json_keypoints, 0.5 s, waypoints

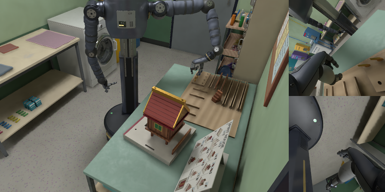R -157 -171 557, -63 68 -39, -27 -65 -71, 96, tips 15 -12 123, 21 106 124, 4 106 125, -13 107 122, -28 104 102. L 262 486 957, 25 -18 -95, 37 93 -8, 11, tips 15 -28 125, 15 -65 125, 6 -43 74, -10 -40 66, -22 -39 59. Base. Camera 1608 55 1821, -78 4 -62, 4 100 1
{"right": {"points": [-81.7, -252.4, 603.7, -141.5, -133.4, 598.6, -172.4, -209.0, 516.2], "thumb": [15.0, -12.0, 123.1], "index": [21.1, 105.7, 124.2], "middle": [4.0, 106.3, 125.3], "ring": [-12.5, 106.7, 121.6], "little": [-28.2, 104.4, 102.2]}, "left": {"points": [231.5, 507.6, 1071.4, 267.6, 500.3, 956.1, 256.1, 471.6, 958.5], "thumb": [14.8, -28.0, 124.6], "index": [15.0, -64.7, 125.4], "middle": [6.3, -43.4, 74.0], "ring": [-9.9, -40.2, 65.9], "little": [-21.6, -39.4, 59.4]}, "base": [0.0, 0.0, 0.000]}

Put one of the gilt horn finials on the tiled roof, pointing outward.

{"right": {"points": [-81.7, -252.5, 603.7, -141.5, -133.5, 598.5, -172.4, -209.2, 516.2]}, "left": {"points": [167.6, 547.8, 1040.2, 206.8, 535.0, 926.4, 190.3, 508.3, 928.1], "thumb": [14.8, -27.9, 124.7], "index": [14.4, -65.8, 125.7], "middle": [6.2, -43.4, 74.7], "ring": [-9.9, -40.2, 65.8], "little": [-21.4, -39.4, 59.4]}}
